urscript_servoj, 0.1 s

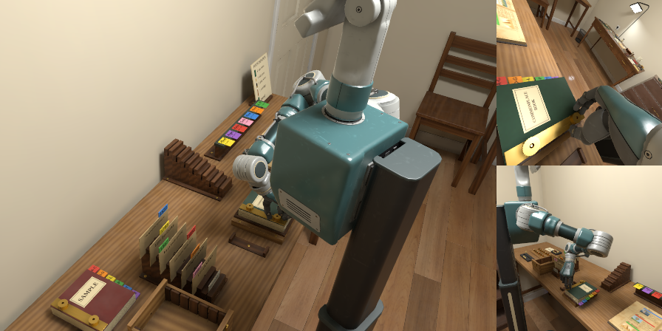R joints 71 31 -117 124 80 -98 -137, 250 -130 78, 0 0 -100, -54 -84 0, 28, tips 15 25 124, 24 68 125, 7 68 125, -10 40 66, -21 39 60. Torso joints 794. Base. Camera -295 642 955, 53 -60 -60, -70 -71 9
servoj([1.2367, 0.5485, -2.0364, 2.1634, 1.3887, -1.7177, -2.3877])
rq_move(179)
set_thumb([0.015, 0.025, 0.124])
set_index([0.024, 0.068, 0.125])
set_middle([0.007, 0.068, 0.125])
set_ring([-0.010, 0.040, 0.066])
set_little([-0.021, 0.039, 0.060])
set_torso([0.794])
set_base([0.000, 0.000, 0.0000])

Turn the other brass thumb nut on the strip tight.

servoj([1.2645, 0.4664, -2.1355, 2.2268, 1.2461, -1.7802, -2.5496])
rq_move(194)
set_thumb([0.015, 0.028, 0.124])
set_index([0.024, 0.065, 0.125])
set_middle([0.007, 0.064, 0.125])
set_base([0.000, 0.000, -0.0001])
